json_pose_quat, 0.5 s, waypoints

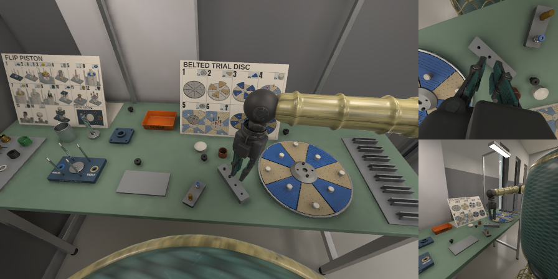R 493 25 83, -19 7 -98, 34 94 0, 19. Base. Head 17 47. Camera 127 23 601, 66 20 -73, 29 -96 0
{"arm": {"position": [0.493, 0.025, 0.083], "rotation": [0.098, -0.173, -0.980, -0.017], "gripper": 0.019}, "base": [0.000, 0.000, 0.000], "head": [0.291, 0.815]}

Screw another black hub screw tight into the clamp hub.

{"arm": {"position": [0.481, 0.064, 0.069], "rotation": [0.111, -0.130, -0.985, -0.012]}, "head": [0.289, 0.815]}
